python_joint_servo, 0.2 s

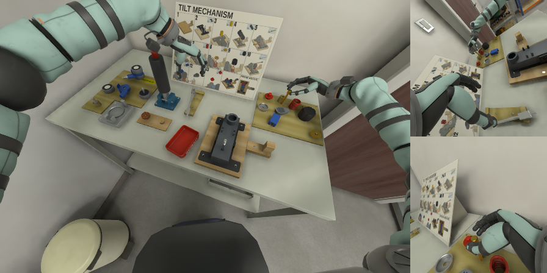R joints 40 72 -16 69 142 -56 20, 634 -417 80, 15 83 -53, 99 -17 0, 24, tips 13 21 105, 20 58 106, 6 57 106. L joints 110 35 -74 57 139 -77 -16, 643 -14 160, 0 1 -100, -18 98 1, 65, tips 13 -1 105, 20 -78 106, 5 -78 105. Torso joints 136. Base. Head -6 42. Camera 217 -11 441, 53 -8 -85, -10 -99 3
right.servo_j([0.694, 1.255, -0.275, 1.200, 2.481, -0.985, 0.344])
right.gripper.move(0.024)
right.move_thumb(0.013, 0.021, 0.105)
right.move_index(0.020, 0.058, 0.106)
right.move_middle(0.006, 0.057, 0.106)
left.servo_j([1.913, 0.618, -1.291, 0.995, 2.430, -1.344, -0.286])
left.gripper.move(0.065)
left.move_thumb(0.013, -0.001, 0.105)
left.move_index(0.020, -0.078, 0.106)
left.move_middle(0.005, -0.078, 0.105)
torso.move(0.136)
base.move(0.000, 0.000, 0.000)
head.move(-0.106, 0.733)

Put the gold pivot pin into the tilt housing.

right.servo_j([0.687, 1.246, -0.272, 1.197, 2.478, -0.983, 0.334])
right.gripper.move(0.014)
right.move_thumb(0.013, 0.026, 0.105)
right.move_index(0.020, 0.052, 0.106)
right.move_middle(0.006, 0.050, 0.106)
left.move_thumb(0.013, -0.001, 0.104)
head.move(-0.105, 0.733)
